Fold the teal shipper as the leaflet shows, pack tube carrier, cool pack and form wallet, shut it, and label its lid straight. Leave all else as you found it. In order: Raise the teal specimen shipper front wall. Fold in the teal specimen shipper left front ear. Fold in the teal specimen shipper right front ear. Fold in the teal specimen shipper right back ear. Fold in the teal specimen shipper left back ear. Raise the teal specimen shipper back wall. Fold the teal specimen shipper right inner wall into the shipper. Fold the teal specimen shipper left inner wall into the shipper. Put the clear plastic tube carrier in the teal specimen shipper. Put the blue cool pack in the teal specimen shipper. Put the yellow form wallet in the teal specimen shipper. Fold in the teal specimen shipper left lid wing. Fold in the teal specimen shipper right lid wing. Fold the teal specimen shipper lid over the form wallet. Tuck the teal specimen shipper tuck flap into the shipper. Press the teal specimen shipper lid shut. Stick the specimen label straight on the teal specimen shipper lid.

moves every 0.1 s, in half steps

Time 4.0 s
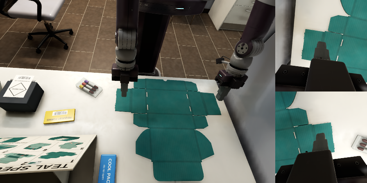C555 R502629332500595470400500498000e499515387 L606630335500595470400500498000e600515390

B509518490
B505510494
hold
hold
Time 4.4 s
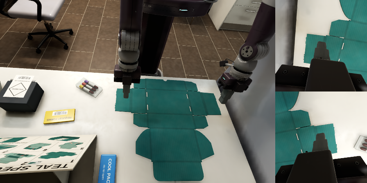C555 R504629331500595470400500500000e502515385 L608629331500595470400500500000e603515386

hold
hold
hold
R504530480 L504532482
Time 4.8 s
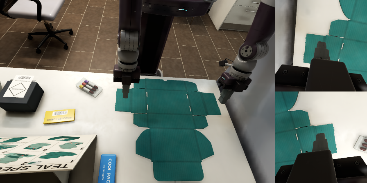C555 R504629331500595470400500500000e502515385 L608629331500595470400500500000e603515386

R506564460500498500500 L504566466
R507578450 L504580458500498500500
R507572454 L504574460498498500500
R505560474 L503560476
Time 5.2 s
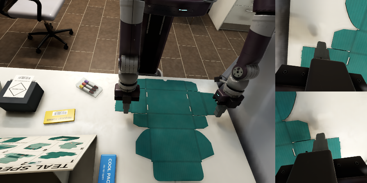C555 R505645321500596471400500499000e503532379 L609646322500596471400500499000e604533380

R503542492 L501542492
R502526500 L500526500
R500516500 L500516502
R500514502 L500512500
